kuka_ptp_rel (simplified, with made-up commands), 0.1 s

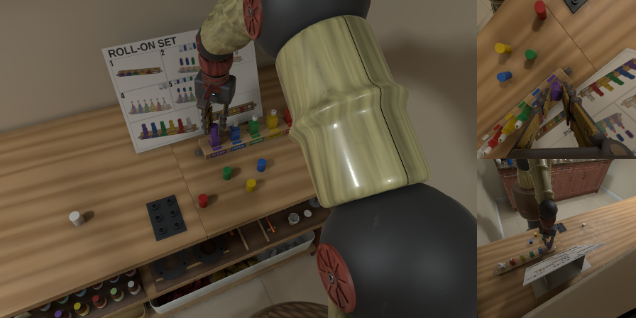R joints -36 30 30 74 1 45 32, 562 392 100, 0 1 -100, -6 100 1, 23. Torso joints 302. Base. Camera 11 172 796, 55 14 -82, 33 -94 6

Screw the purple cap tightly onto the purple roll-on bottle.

PTP_REL {A1 0.10, A2 0.05, A3 -0.04, A4 -0.02, A5 0.21, A6 0.06, A7 11.38}
GRIP(13.6)
